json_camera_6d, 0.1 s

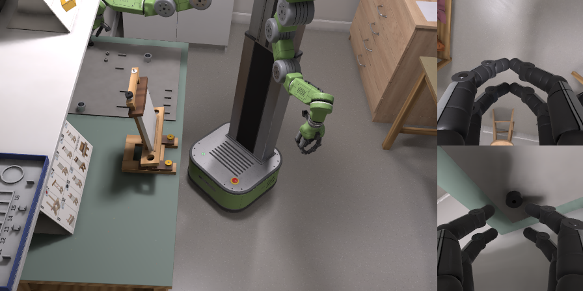R -637 -552 2390, -39 46 80, -50 63 -60, 37, tips 18 -26 147, 18 26 147, -18 26 147, -18 -26 147. L 350 11 1928, -10 65 76, 95 -15 25, 0, tips 19 5 146, 18 -8 146, -18 -7 146, -18 6 146. Base. Camera 1579, 10 -65 -76
{"right": {"position": [-0.637, -0.552, 2.390], "rotation": [0.776, 0.631, 0.016, -0.497, 0.627, -0.601], "gripper": 0.037, "thumb": [0.018, -0.026, 0.147], "index": [0.018, 0.026, 0.147], "middle": [-0.018, 0.026, 0.147], "ring": [-0.018, -0.026, 0.147]}, "left": {"position": [0.350, 0.011, 1.928], "rotation": [-0.281, -0.747, 0.603, 0.955, -0.155, 0.254], "gripper": 0.000, "thumb": [0.019, 0.005, 0.146], "index": [0.018, -0.008, 0.146], "middle": [-0.018, -0.007, 0.146], "ring": [-0.018, 0.006, 0.146]}, "base": [0.000, 0.000, 0.000]}

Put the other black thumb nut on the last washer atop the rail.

{"right": {"position": [-0.643, -0.548, 2.394], "rotation": [0.776, 0.630, 0.015, -0.497, 0.626, -0.601], "gripper": 0.037, "thumb": [0.018, -0.027, 0.147], "index": [0.018, 0.026, 0.147], "middle": [-0.018, 0.026, 0.147], "ring": [-0.018, -0.026, 0.147]}, "left": {"position": [0.350, 0.010, 1.928], "rotation": [-0.281, -0.747, 0.602, 0.955, -0.154, 0.254], "gripper": 0.000, "thumb": [0.019, 0.003, 0.144], "index": [0.018, -0.004, 0.144], "middle": [-0.018, -0.004, 0.144], "ring": [-0.018, 0.003, 0.144]}, "base": [0.000, 0.000, 0.000]}
